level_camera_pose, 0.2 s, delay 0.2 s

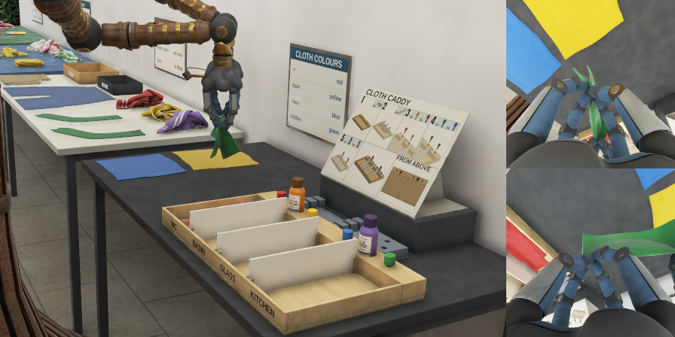R -83 476 2066, 0 100 0, 79 0 62, 0, tips 0 -5 176, 20 0 179, 0 14 179, -21 0 179. L -83 477 2256, 1 100 0, 79 -1 61, 0, tips 0 8 177, 21 0 180, 0 -12 178, -21 0 179. Base. Camera 1521, 1 29 96, 100 -3 0
R479619766500600500579500562000t500500500i500500500m500500500r500500500 L479619814501600500579499561000t500500500i500500500m500500500r500500500 B500500500

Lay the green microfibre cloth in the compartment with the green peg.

R465615765500600500588500548001t500508495m500488493r501500500 L473615812500600500588500547000t500490494i499500500m500514491r501500500
